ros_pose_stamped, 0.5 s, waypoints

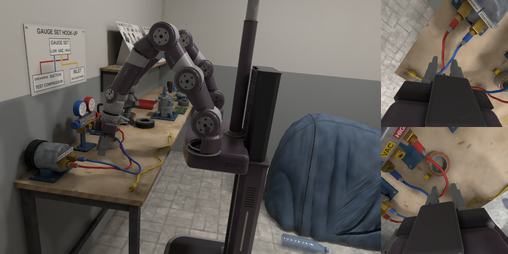R 474 -65 957, 24 -15 -96, -52 -85 0, 34. L 449 213 918, 22 13 -97, 50 -87 0, 34. Base. Camera 27 1092 1347, 9 -94 -32, -99 -13 8
right_pose: {position: {x: 0.4745, y: -0.0652, z: 0.9570}, orientation: {x: 0.953, y: -0.269, z: 0.138, w: 0.038}}
right_gripper: {position: 0.0337}
left_pose: {position: {x: 0.4487, y: 0.2128, z: 0.9176}, orientation: {x: -0.958, y: -0.257, z: -0.124, w: 0.033}}
left_gripper: {position: 0.0338}
base: {forward: 0.0000, left: 0.0000, turn_left: 0.000}

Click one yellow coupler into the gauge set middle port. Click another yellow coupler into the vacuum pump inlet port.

right_pose: {position: {x: 0.3604, y: -0.2079, z: 0.9332}, orientation: {x: 0.838, y: -0.529, z: 0.110, w: 0.073}}
left_pose: {position: {x: 0.3813, y: 0.2341, z: 0.9174}, orientation: {x: -0.849, y: -0.509, z: -0.120, w: 0.074}}
base: {forward: -0.0001, left: 0.0000, turn_left: 0.000}
